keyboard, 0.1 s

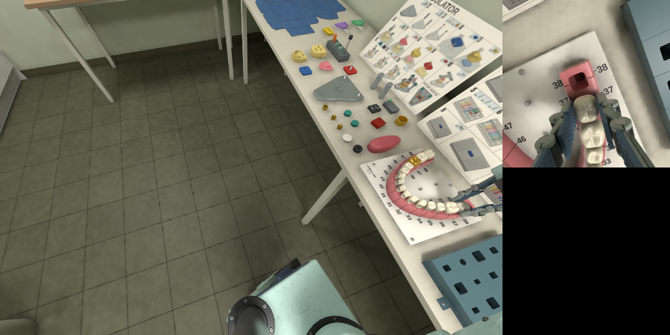R 589 542 188, 0 100 0, 12 0 -99, 29. Base. Camera 614, 0 87 49, 100 0 0

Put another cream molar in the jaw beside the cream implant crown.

> z15
